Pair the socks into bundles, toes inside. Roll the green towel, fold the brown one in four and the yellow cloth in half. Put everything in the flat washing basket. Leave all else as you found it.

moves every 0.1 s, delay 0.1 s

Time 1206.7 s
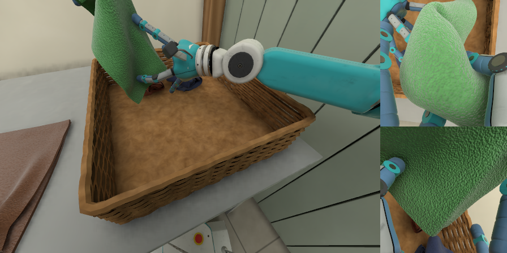C549 R476537338410518540536479591109t500439623i594500611m500561624r405500610e586525280 L458504337525596488456501410007t500534622i575500622m500514618r424500622e401471288 E494549

Rt500505501i501500499m500492501r499500499
Rt500499499i501500499m500501499
Rt500503500i499500500m500494500r499500499
Rt500500499i501500499m500501499r498500498
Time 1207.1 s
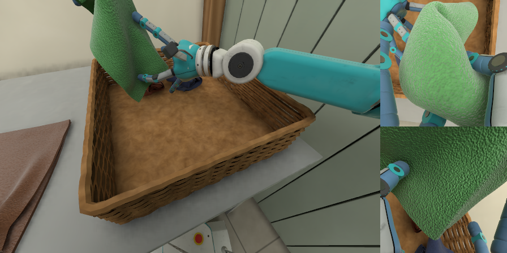C549 R476537338410518540536479591102t500442624i596500609m500557624r406500610e587525280 L458504337525596488456501410007t500534622i575500622m500514618r424500622e401471288 E494549

Rt500502500i501500500m500496500
Ri501500499m500499499
Rt500504500i499500501m500495500r498500498
Rt500510500i497500502m500487500r501500500
